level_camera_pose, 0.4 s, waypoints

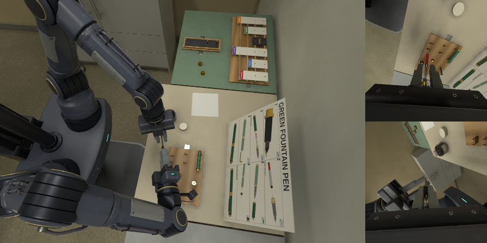R -94 693 190, -17 26 95, -42 85 -31, 9. L -105 700 247, 5 96 -26, 98 0 18, 15. Base. Camera 895, -4 91 41, 100 4 0
R477673297483526595458585469009 L474675312505596474598500518015 B500500500

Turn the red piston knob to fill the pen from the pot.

R477673297483526595513596476005 L474676312505597475598500518015
